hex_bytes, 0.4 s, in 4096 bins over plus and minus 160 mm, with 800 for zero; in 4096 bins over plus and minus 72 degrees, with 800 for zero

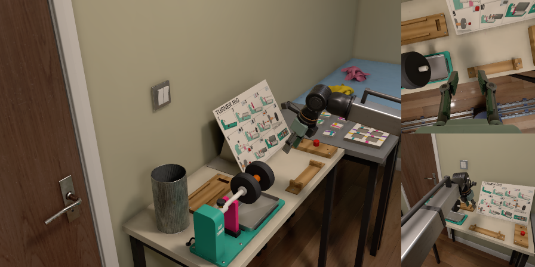R 289 722 1306, -28 91 29, 72 0 69, 43. Camera 915, -2 45 89, 100 5 0

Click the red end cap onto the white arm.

86FC9598D7DE80B8428DB
